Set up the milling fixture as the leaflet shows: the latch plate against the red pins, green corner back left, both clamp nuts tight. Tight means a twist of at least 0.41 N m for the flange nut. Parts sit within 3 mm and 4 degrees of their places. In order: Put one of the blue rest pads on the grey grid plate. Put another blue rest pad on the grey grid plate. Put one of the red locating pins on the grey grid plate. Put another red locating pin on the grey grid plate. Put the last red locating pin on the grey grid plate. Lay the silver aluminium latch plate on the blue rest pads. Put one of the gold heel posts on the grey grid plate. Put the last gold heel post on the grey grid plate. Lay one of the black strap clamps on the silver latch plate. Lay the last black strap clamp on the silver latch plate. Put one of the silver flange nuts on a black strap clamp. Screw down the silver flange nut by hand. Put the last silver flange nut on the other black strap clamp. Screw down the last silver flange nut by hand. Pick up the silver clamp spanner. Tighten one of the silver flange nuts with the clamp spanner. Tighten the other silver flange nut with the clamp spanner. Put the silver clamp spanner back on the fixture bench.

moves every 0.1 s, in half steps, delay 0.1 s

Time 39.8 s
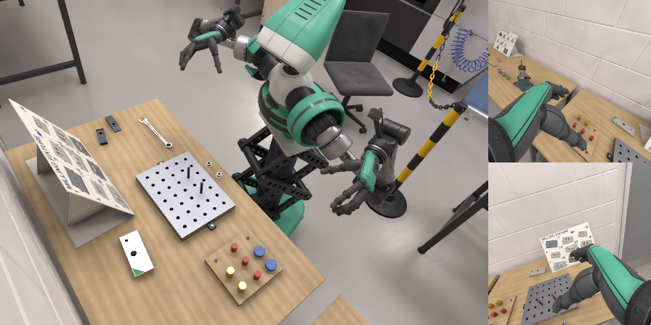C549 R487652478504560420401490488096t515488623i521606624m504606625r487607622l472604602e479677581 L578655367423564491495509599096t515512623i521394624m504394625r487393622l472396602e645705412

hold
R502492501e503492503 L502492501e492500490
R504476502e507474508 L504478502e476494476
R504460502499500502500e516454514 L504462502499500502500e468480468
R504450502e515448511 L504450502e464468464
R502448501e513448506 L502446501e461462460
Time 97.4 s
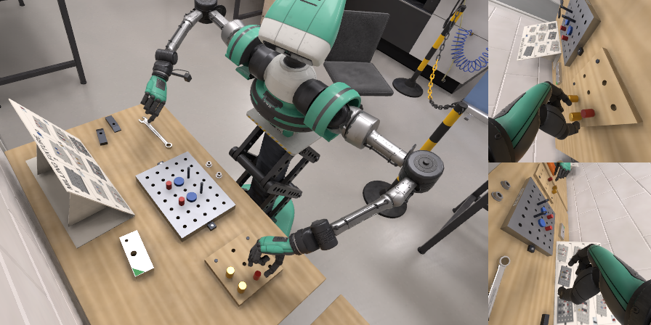C549 R442703471454582466531478407032t515514624i515579625m506544574r490540567l478539560e483652586 L545724341472584453587502451023t515480624i515427625m506456574r490460566l479461559e646655388

hold
hold
hold
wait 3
L502512501t500495500i499505500
L501526503
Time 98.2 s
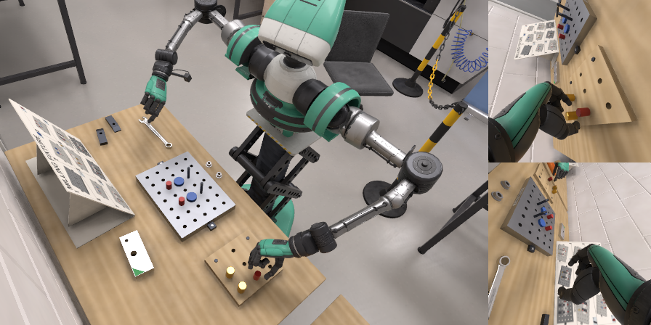C549 R442703471454582466531478407032t515514624i515579625m506544574r490540567l478539560e483652586 L545726341472584453587501450023t515480624i515427625m506456574r490460566l479461559e646655388

L499530502t500495500i500505500
L500526500499498502500t500496500i500506500
L500516500t500496500i500506500
L500506500500500500500t500496500i500506500
Lt500496500i501506500
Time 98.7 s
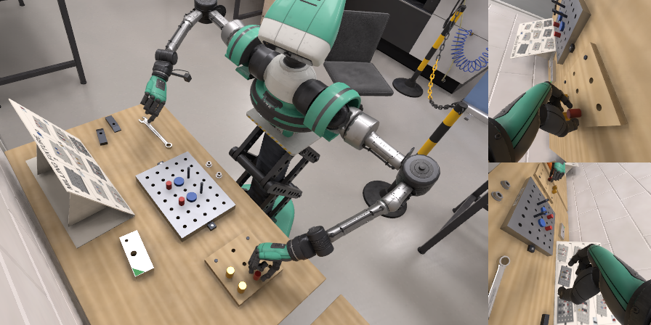C549 R442703471454582466531478407032t515514624i515579625m506544574r490540567l478539560e483652586 L545732341472584453587502451011t515472624i515436626m506456574r490460566l479461559e645657387

Lt500496500i501506500
Lt500499499i500502499
Lt501495498i501506498m500500499r500500499l500500499
Lt501490497i501509496m500500497r500500497l500500497
Lt501488497i502511497l501500497
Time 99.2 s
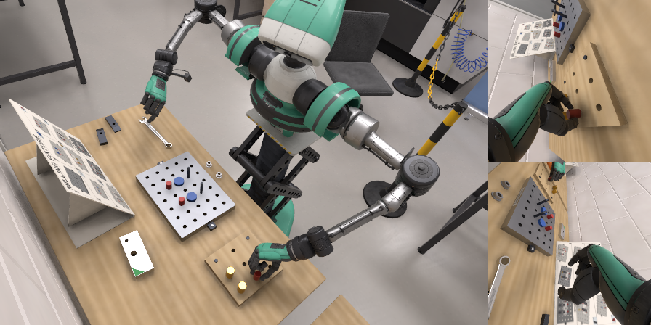C549 R442703471454582466531478407032t515514624i515579625m506544574r490540567l478539560e483652586 L545732341472584453587502451009t515471624i516439625m506456574r490460566l479461559e645657387

Lm500500497r500500497
Lm500500497r500500497l501499498
Lm500500497r500500497l500500498
Lm500500497r500500497l500500498
L502496501i501510496m500500497r500500497l500500498
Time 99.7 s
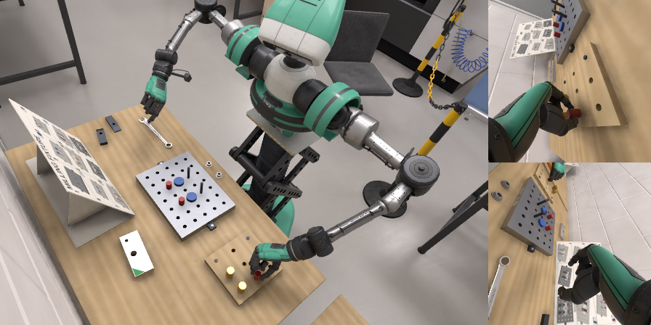C549 R442703471454582466531478407032t515514624i515579625m506544574r490540567l478539560e483652586 L545732341472584453587502451007t515470624i516440626m506456568r490460560l479460555e645657387

L502486501
L500474500m500500497r500499498l500499498
L499466502
L496464505
L486470518500506500500m500499498r499499499l500499499
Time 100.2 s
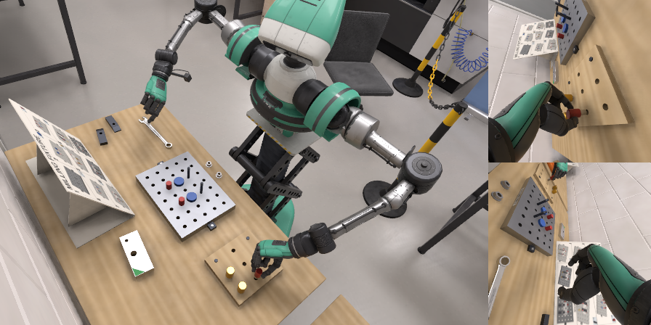C549 R442703471454582466531478407032t515514624i515579625m506544574r490540567l478539560e483652586 L545725341472584453587502451007t515470624i516440625m506456565r491459558l479459552e646655388

L474480532500514500500
L466488542500524500500
L464492545500532500500r500499499l500500499
L460492550502536501500
L454492554502536501500
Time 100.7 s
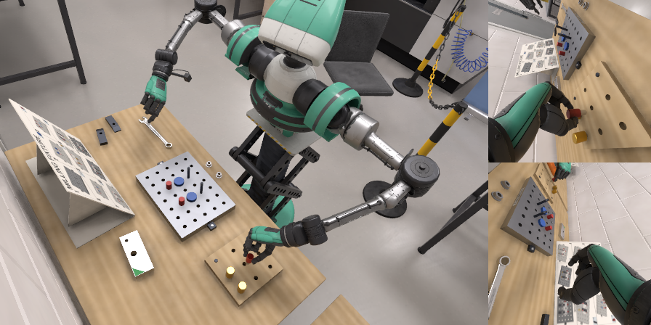C549 R442703471454582466531478407032t515514624i515579625m506544574r490540567l478539560e483652586 L535722353462584461574502432008t516470624i516440625m507455563r490458556l478458551e643659386

L452494557500536500500
L451494559500536500500
L451492559500536500500
L452494557500536500500e451536478
L452494557500536500500e448534479
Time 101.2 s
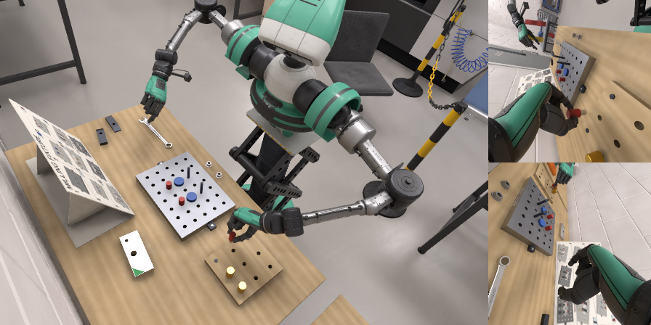C549 R442703471454582466531478407032t515514624i515579625m506544574r490540567l478539560e483652586 L522721369451584476547502412008t516470624i516440625m507455563r490458556l478458551e633669380

L450494557502536501500e441536480
L451494559502536501500e438536483
L450492557500536500500e435532484
L450494557500536500500
L450494557500536500500
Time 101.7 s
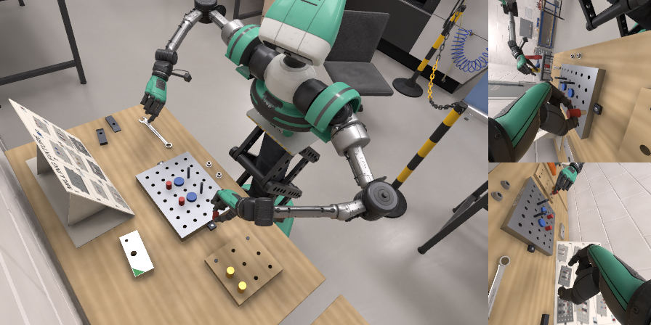C549 R442704471454582466530478407032t515514624i515579625m506544574r490540567l478539560e483652586 L509720383446584492518502402008t515470624i516440625m507455563r490458556l478458551e620676376

L455494552500536500500
L462498546500534500500
L465502539500526500500
L469510534500518500500
L480522524500510500500
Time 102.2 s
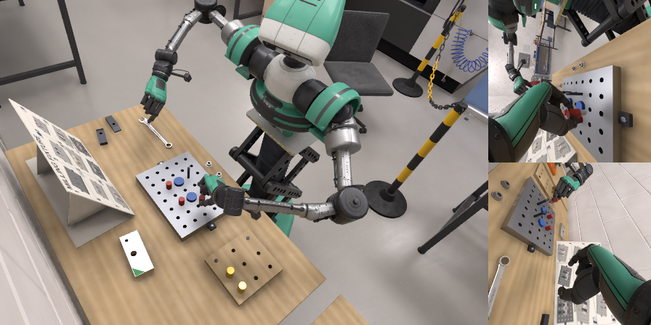C549 R442703471454582466530478407032t515514624i515579625m506544574r490540567l478539560e483652586 L497720397446584509488503401008t515470624i516440625m507455563r490458556l478458551e599684375

L492530512
L498522504
L500508500499500502500
hold
hold
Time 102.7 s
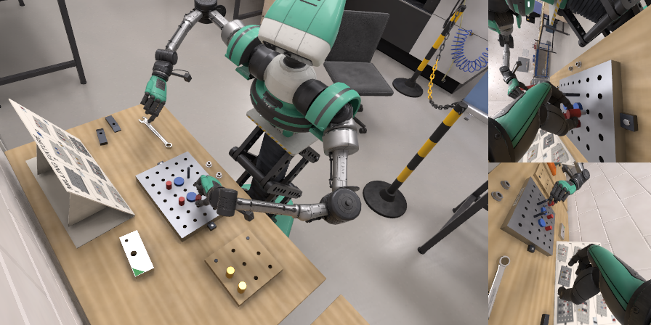C549 R442703471454582466531478407032t515514624i515579625m506544574r490540567l478539560e483652586 L496725399446584510486502401008t516470624i516440625m507455563r490458556l478458551e598686376

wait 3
L501502503498500499500
L501504503496500498500
L499504502e498494499
L500506500e500494500
L500510500
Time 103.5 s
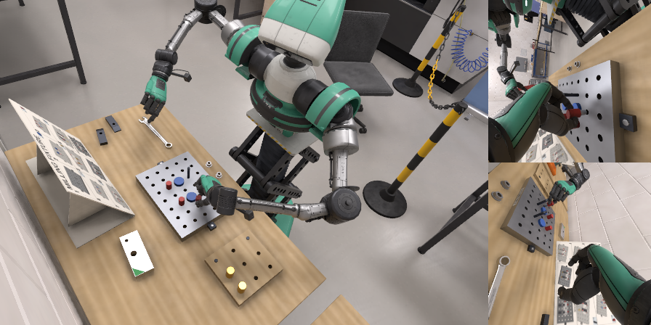C549 R442703471454582466531478407032t515514624i515579625m506544574r490540567l478539560e483652586 L496725399447584508486501401008t516470624i516440625m507455563r490458556l478458551e597686376

L500512500
L500508500
hold
hold
hold
